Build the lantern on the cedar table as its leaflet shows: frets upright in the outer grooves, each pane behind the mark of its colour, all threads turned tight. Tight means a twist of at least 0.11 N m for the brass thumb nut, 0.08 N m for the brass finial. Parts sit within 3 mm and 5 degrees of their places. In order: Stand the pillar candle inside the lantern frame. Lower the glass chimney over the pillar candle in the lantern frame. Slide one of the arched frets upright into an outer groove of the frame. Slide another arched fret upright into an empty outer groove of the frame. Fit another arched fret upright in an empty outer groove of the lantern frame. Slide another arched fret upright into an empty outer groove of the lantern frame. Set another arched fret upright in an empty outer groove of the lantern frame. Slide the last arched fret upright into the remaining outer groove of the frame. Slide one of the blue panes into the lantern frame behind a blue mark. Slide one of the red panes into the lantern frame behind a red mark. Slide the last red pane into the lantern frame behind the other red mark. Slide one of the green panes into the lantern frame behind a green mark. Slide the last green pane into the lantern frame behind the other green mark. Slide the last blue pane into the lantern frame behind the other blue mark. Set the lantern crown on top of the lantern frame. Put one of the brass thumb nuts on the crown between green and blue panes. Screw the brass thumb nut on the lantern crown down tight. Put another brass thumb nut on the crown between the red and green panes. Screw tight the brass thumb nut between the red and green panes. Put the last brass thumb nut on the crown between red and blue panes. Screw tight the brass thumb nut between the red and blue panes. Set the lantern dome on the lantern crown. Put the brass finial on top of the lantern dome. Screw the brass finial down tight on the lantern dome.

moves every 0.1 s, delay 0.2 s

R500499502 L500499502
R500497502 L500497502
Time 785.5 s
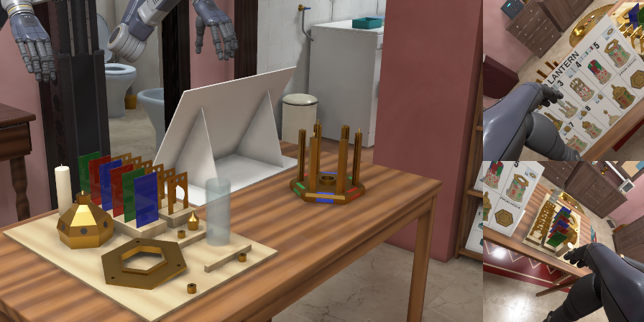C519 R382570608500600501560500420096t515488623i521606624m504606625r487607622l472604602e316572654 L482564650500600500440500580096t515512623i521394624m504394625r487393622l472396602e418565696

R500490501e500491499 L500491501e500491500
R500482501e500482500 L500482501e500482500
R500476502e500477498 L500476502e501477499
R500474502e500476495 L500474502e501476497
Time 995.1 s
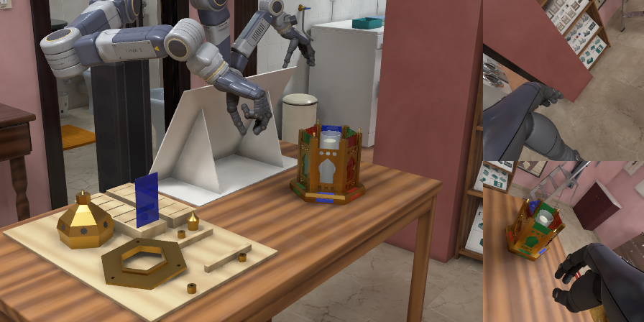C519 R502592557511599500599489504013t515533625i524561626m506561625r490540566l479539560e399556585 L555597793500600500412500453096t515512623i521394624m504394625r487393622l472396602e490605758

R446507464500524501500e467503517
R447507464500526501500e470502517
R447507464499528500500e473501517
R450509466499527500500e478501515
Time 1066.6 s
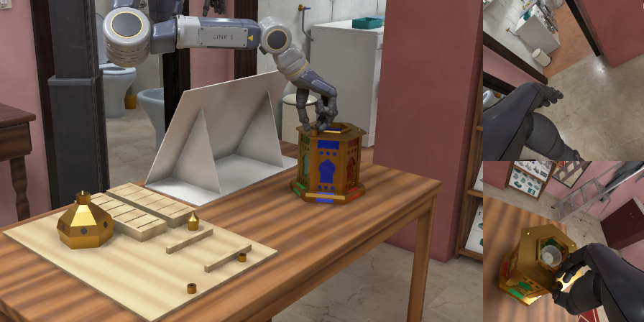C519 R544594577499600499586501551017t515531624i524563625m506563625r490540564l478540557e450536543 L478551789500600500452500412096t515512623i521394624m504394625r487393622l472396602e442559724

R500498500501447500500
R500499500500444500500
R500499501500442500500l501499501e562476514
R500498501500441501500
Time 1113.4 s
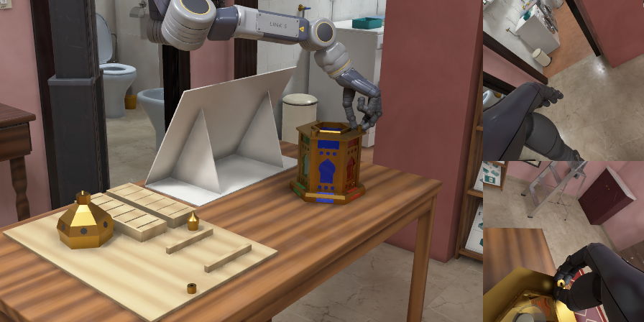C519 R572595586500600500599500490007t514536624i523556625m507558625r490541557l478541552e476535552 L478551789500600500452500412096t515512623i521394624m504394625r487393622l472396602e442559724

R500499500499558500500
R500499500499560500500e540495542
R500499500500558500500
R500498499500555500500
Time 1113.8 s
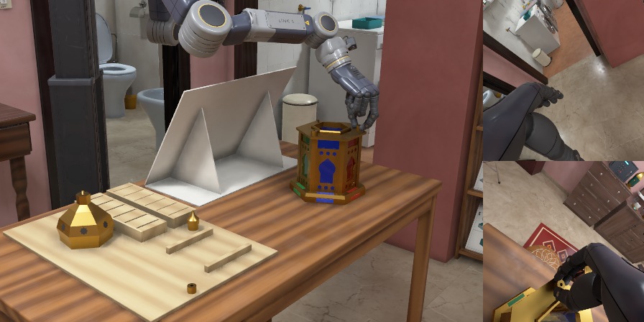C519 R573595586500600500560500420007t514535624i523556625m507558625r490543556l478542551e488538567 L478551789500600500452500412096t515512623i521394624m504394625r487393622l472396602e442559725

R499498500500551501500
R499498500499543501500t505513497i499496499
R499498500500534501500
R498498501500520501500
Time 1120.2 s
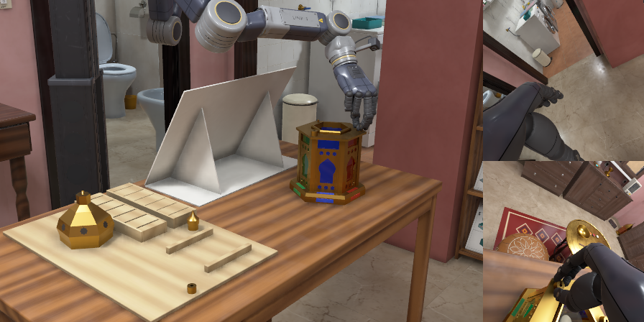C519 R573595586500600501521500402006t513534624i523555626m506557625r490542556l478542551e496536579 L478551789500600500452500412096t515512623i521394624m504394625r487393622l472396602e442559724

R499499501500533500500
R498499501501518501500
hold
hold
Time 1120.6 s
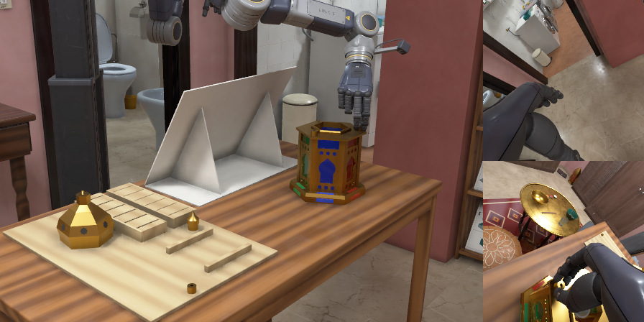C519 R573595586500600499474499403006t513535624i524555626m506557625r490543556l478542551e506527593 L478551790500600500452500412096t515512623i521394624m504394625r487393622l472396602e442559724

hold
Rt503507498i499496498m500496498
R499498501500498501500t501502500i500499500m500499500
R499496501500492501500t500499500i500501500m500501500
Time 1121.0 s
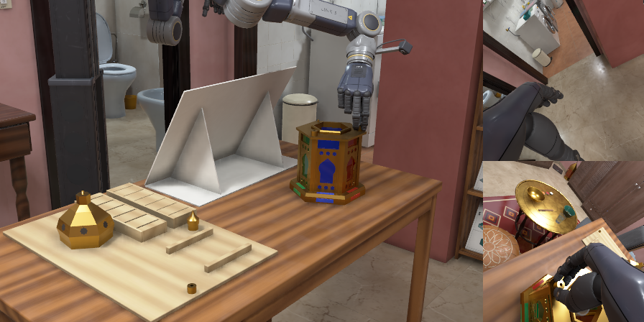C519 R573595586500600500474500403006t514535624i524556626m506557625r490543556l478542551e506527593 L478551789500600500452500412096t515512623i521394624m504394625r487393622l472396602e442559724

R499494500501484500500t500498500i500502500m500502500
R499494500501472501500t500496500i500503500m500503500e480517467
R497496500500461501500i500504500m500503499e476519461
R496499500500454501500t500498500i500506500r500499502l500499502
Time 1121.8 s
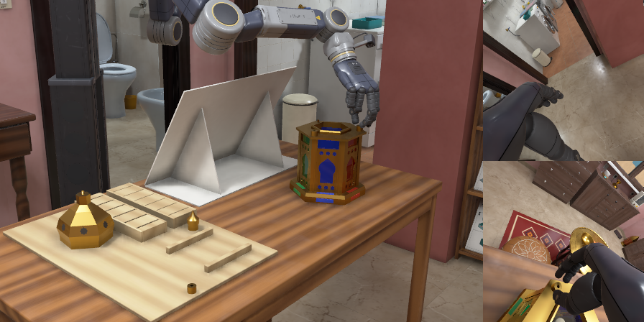C519 R573593586499600499567500426017t514531624i524563626m506563625r490541560l478540554e485540568 L478551789500600500452500412096t515512623i521394624m504394625r487393622l472396602e442559725

R499500499501448500500r500500502l501500502
R499500499501451500500r500500502e487486472
R499499499501457500500
R499499498501462500500r500500502l500500502
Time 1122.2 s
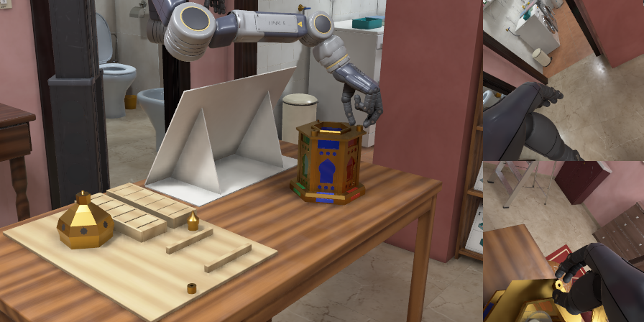C519 R572593587499600499600501494017t515531624i524563626m506563625r490540564l479540557e475538554 L478551789500600500452500412096t515512623i521394624m504394625r487393622l472396602e442559725

R500499498501464500500
R500498498501464501500e514482493
R500498499501464501500l500500501
R501498500501463500500
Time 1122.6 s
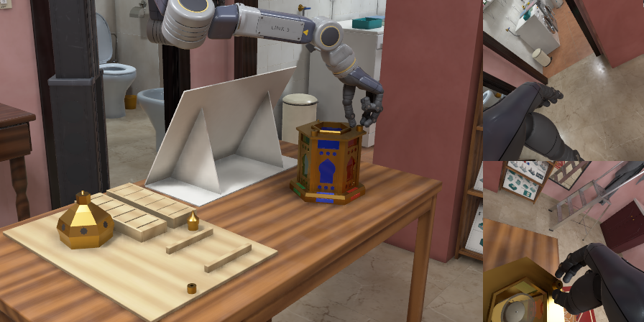C519 R572593586499600499588501548017t515531624i524563626m506563625r490540566l479540559e478530548 L478551789500600500452500412096t515512623i521394624m504394625r487393622l472396602e442559725

R500500500500459500500
R500501500500457500500
R500503501501462500500
R500504501501471500500
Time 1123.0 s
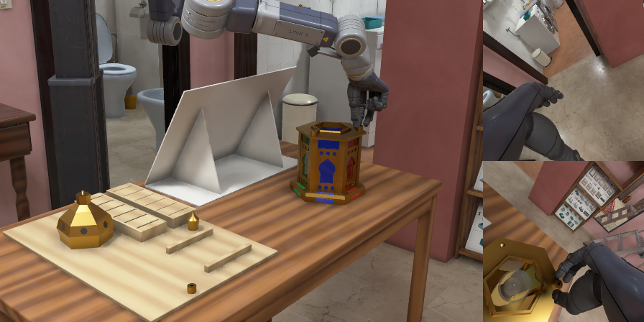C519 R572594586499600499545501589017t515531624i524563626m506563625r490540566l479539559e489526555 L478551789500600500452500412096t515512623i521394624m504394625r487393622l472396602e442559725

R499502500500483500500
R498500500500493499500
hold
hold
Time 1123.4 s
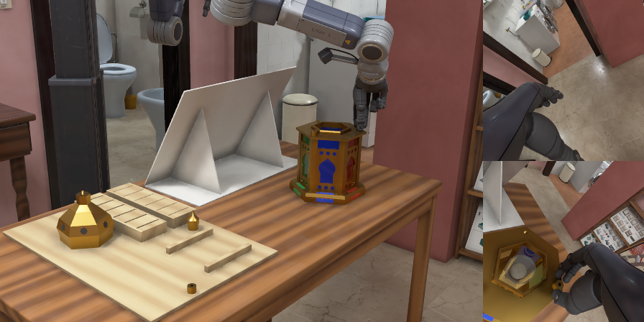C519 R573595586500600500518500598017t515531624i524563626m506563625r490540566l479539559e499522563 L478551789500600500452500412096t515512623i521394624m504394625r487393622l472396602e442559725

hold
hold
Rt500505500i500494500m500495500
hold
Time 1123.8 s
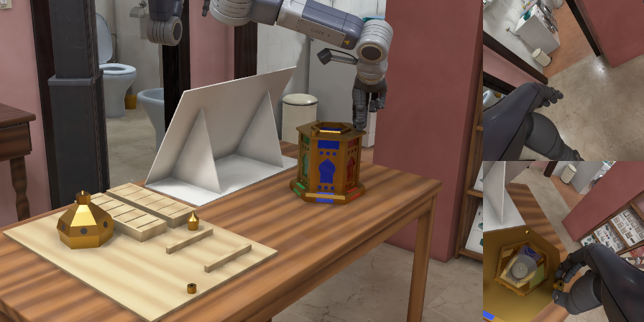C519 R572595586500600500518500598017t515531624i524563626m506563625r490540566l479539559e499522563 L478551789500600500452500412096t515512623i521394624m504394625r487393622l472396602e442559725

Ri500493499
Rt500499500i500493499m500495500
Ri500498499m500495500
Rm500495500
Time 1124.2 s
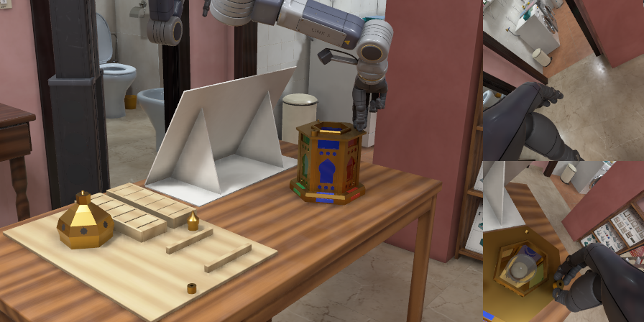C519 R573595586500600500518500598009t515533625i524557626m506558625r490540566l479539559e499522563 L478551789500600500452500412096t515512623i521394624m504394625r487393622l472396602e442559725

Rt501507498i499498499m500500499
Rt501512497i499495499m500499498r500500498l500500498
R498499499500505500500r500500497l501500497e496499493
R498500499500519500500t501509498m500497499
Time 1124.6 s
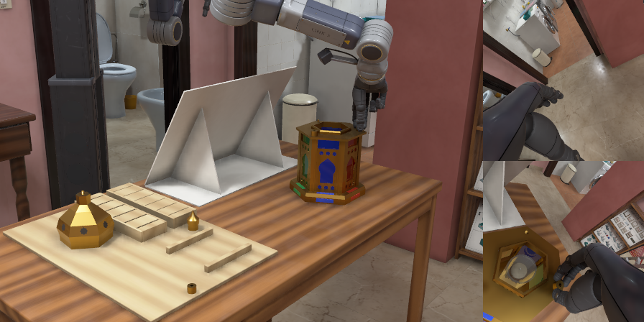C519 R573595586500600500518500598008t515534624i524556626m506556625r490540565l478539559e499522563 L478551789500600500452500412096t515512623i521394624m504394625r487393622l472396602e442559725

R498500500500530500500i498495498m500496498r500500497l501501498
R498500500500536500500i498494498r500500497l500500498
R499500500500538500500t502509498m500495498l500500498
R499500500500539500500t502511497m500495498r500500497l500500498
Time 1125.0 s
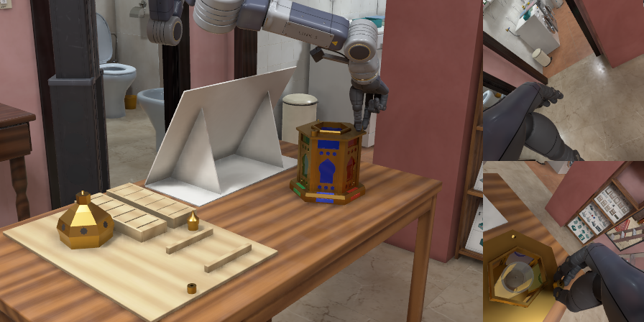C519 R572595586499600499554501584007t514535624i524556626m506557625r490540562l479540556e487527553 L478551789500600500452500412096t515512623i521394624m504394625r487393622l472396602e442559724

R498500501500538500500i498493498l500501498e477512493
R498500501500537499500r500501497l500501498e480520504
R499500501500536499500i498493497l500501498
R499500501500538500500l500501498
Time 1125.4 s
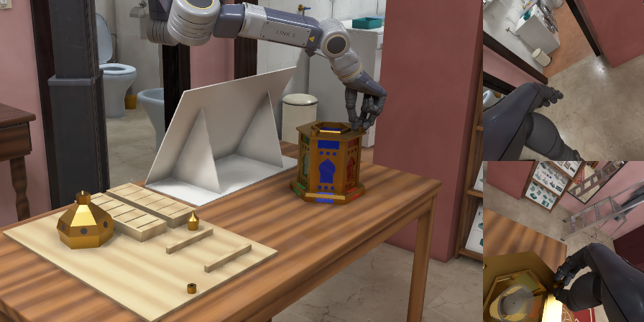C519 R572595586499600500591501542006t514535624i524556626m506557625r491541559l479541553e476533550 L478551789500600500452500412096t515512623i521394624m504394625r487393622l472396602e442559724

R499500501500540500500t503511496r499501499
R499499501500541500500
R500499501500546500500
R500500501499552500500i499494498r500501499e524507531
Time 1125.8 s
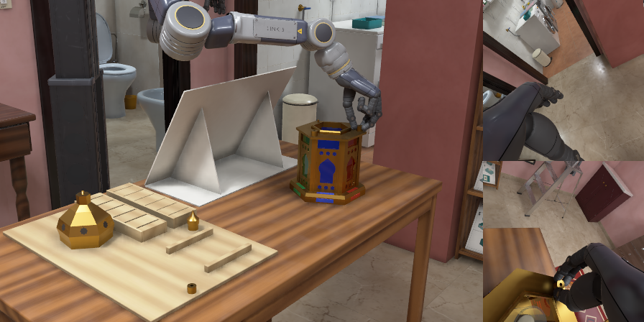C519 R572595586500600500599500485006t514535624i524556625m506557625r490542557l478542551e474541557 L478551789500600500452500412096t515512623i521394624m504394625r487393622l472396602e442559724

R499499500499557500500
R500499500499559500500e542489538
R500499500499557500500
R500498500500555500500
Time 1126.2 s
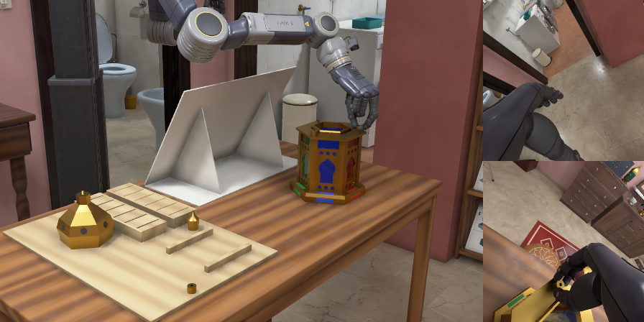C519 R572596586500600500557500418006t514534624i524555625m506556625r490542556l478542551e487541572 L478551789500600500452500412096t515512623i521394624m504394625r487393622l472396602e442559725

R500498500500549501500
R500498501500540501500
R499498501500531500500t505512497i499496499
R499498501500517500500
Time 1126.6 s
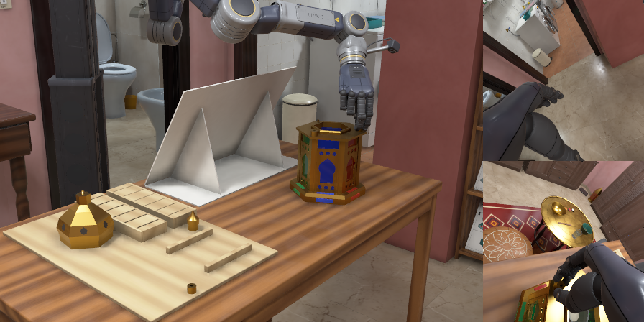C519 R573596586500600500489500401006t513534624i524555625m506557625r490542556l478542551e502531589 L478551789500600500452500412096t515512623i521394624m504394625r487393622l472396602e442559725

hold
R499499500501501501500i499495498m499494497
hold
hold
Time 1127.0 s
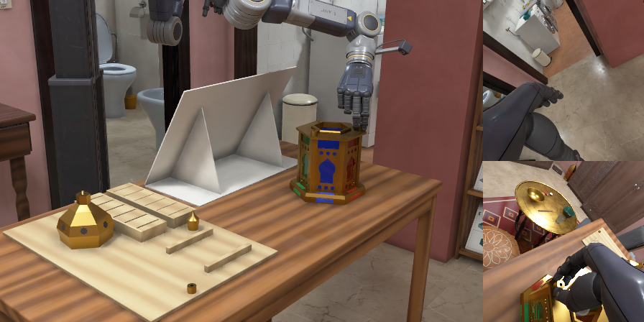C519 R573596586500600499474499404006t514535624i524556626m506557625r490542556l478542551e505527594 L478551789500600500452500412096t515512623i521394624m504394625r487393622l472396602e442559725

Rt503508498i499497499m500496498
R500498500501498500500t501502500i500499500m500499500
R500496500501491500500t500499500i500501500m500501500
R499494500500483501500t500497500i500503500m500502500
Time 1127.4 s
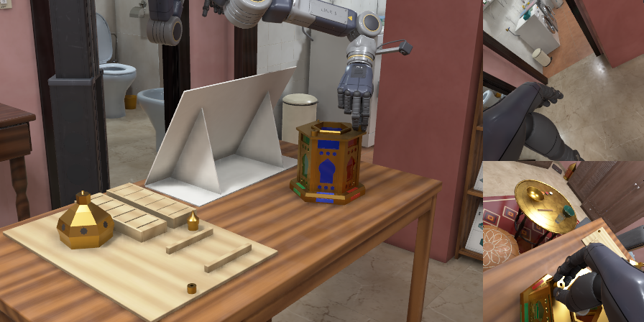C519 R573596586500600500475500403007t514534624i524556626m506557625r490542556l478542551e505528594 L478551789500600500452500412096t515512623i521394624m504394625r487393622l472396602e442559725

R499494500500472501500t500496500i500504500m500503500e481518471
R498496500501462501500t500496500i500505500m500503500e474521463
R496498501501454501500t500499500i500505500r500499502l500499501e467522461
R496498501500449500500t501500500m501502500r500499504e462520462
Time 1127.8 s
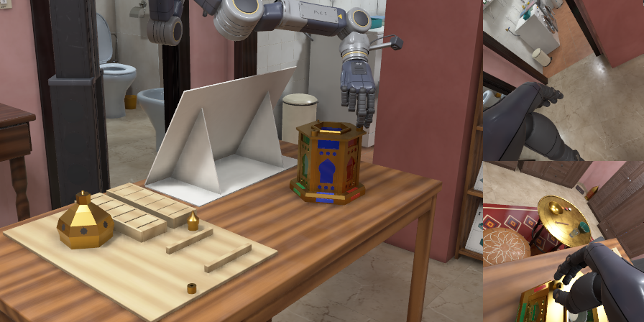C519 R573593586500600500514500401014t514530625i524559626m505561626r490542556l478542551e497535581 L478551789500600500452500412096t515512623i521394624m504394625r487393622l472396602e442559725

R497499500500446500500l500498505e461515463
R498500500500445500500r500499506l500499504
R499500500501446500500r500499505
R499500500501449500500i499500500r500499505l501500502e478495470
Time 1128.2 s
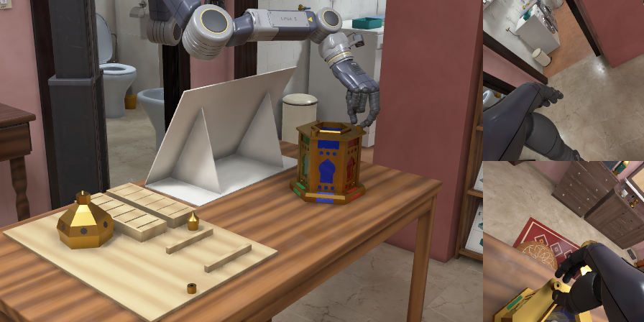C519 R572593586499600499581500441017t515530625i524563626m506563626r490541561l478540555e480542566 L478551789500600500452500412096t515512623i521394624m504394625r487393622l472396602e442559724

R499499499500452500500r500500502
R499499498501456500500r500500502l500500502
R500499499501459501500l500500502
R500499498501461501500
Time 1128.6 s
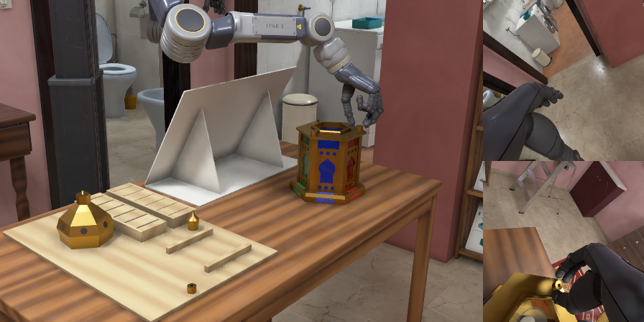C519 R572593586499600499600501510017t515530625i523563626m506563626r490540565l479540557e474538554 L478551789500600500452500412096t515512623i521394624m504394625r487393622l472396602e442559725

R500499498501462500500
R500498499501463500500l501500501
R500499499501461500500
R500500500501458500500
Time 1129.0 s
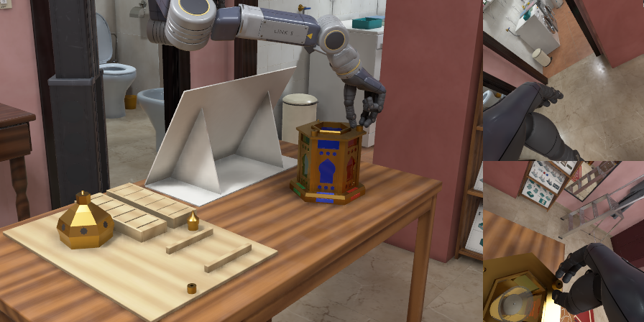C519 R572594586499600499578501562017t515530625i523563626m506563626r490540566l479540559e479532551 L478551789500600500452500412096t515512623i521394624m504394625r487393622l472396602e442559725

R500501501501458500500
R500503501500464500500
R500504501500473500500
R499502500500486500500
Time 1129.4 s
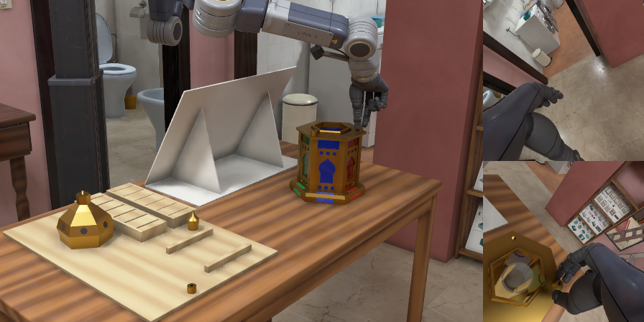C519 R572595586499600500530501595017t515530625i523563626m506563626r490540566l479540559e494525560 L478551789500600500452500412096t515512623i521394624m504394625r487393622l472396602e442559725

hold
hold
R498499499500500500500
hold
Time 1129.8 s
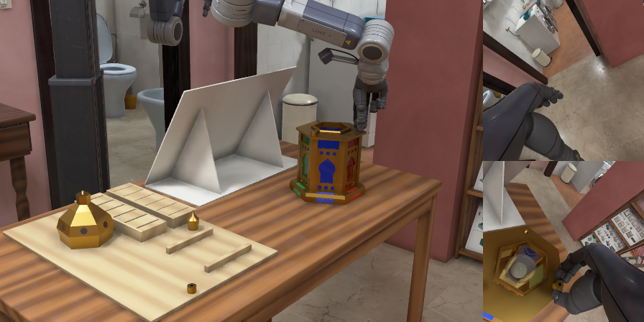C519 R573595586500600500518500598017t515530625i523563626m506563626r490540566l479540559e499523564 L478551789500600500452500412096t515512623i521394624m504394625r487393622l472396602e442559725

hold
Rt500506500i500495500m500494500
hold
Rt500506500i500494500m500494500
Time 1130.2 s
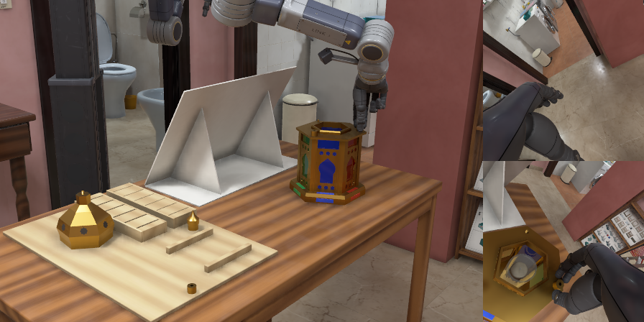C519 R573595586499600500518500598015t515531625i523562626m506562626r490540566l479540559e499523564 L478551789500600500452500412096t515512623i521394624m504394625r487393622l472396602e442559725

Rt500501500i500496500m500494500
Rt500503499i500498499m500498499
R498500500t501508498i499496499m500497498r500500499
Rt501513496i499495498m499496497r500500497l500500497
Rt502515495i499494498m499494497
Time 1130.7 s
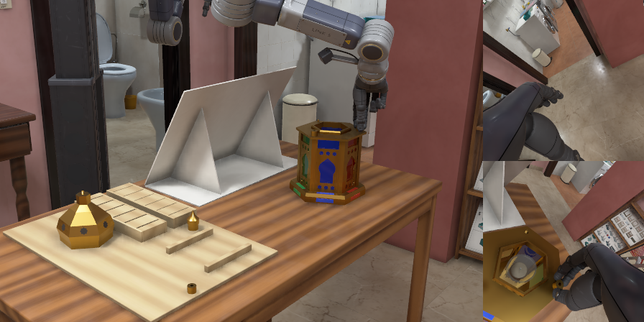C519 R573595586500600500518500598008t515534625i524558626m507556626r490540566l479540559e499523564 L478551789500600500452500412096t515512623i521394624m504394625r487393622l472396602e442559725

R498499500500503500500r500500497
R498500500500516500500t502513496r500500497l500500498e482509483
R498500501500528500500t502512496r500500497l501500498
R497500501500536499500r500500497l501501498
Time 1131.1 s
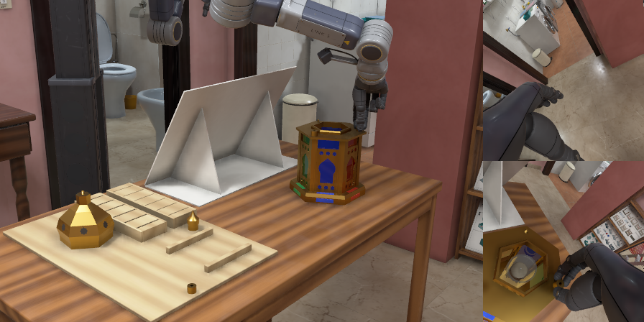C519 R573596586499600499528501596006t515536624i524558626m506556625r490540562l479540556e495524561 L478551789500600500452500412096t515512623i521394624m504394625r487393622l472396602e442559725

R498500500500541499500r500500497l500501498
R498500501500543500500
R498500502500541500500r500501497l500500498e473523501
R498500502500539499500e478526511
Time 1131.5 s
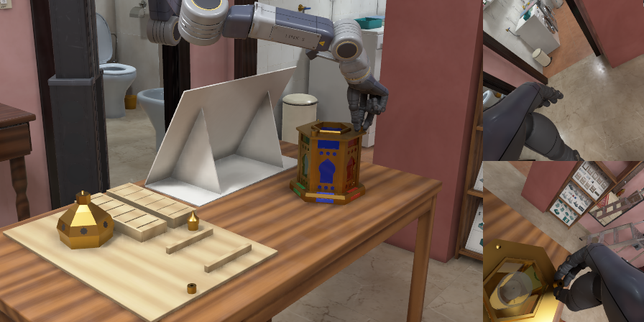C519 R572595586499600499576501564006t514536624i524558626m506556625r490540559l479541554e480532552 L478551789500600500452500412096t515512623i521394624m504394625r487393622l472396602e442559724

R499500502500539499500l500501498
R499499502500541500500
R499499502499542500500r499501499
R500499502499544500500e505517530
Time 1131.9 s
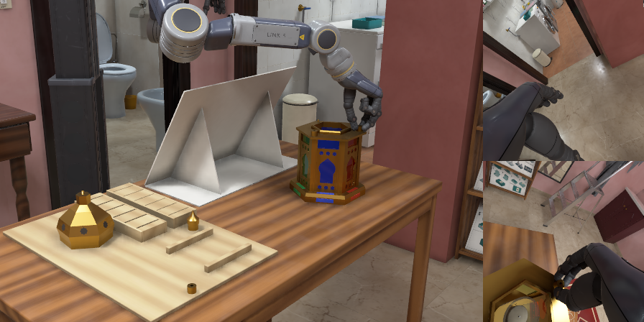C519 R572595586499600501599501510006t514536624i524558626m506557626r491541557l478541551e472542557 L478551789500600500452500412096t515512623i521394624m504394625r487393622l472396602e442559724

R500499502499549500500
R500499501499554500500r500502499
R500499501499557500500
R501499501499558500500
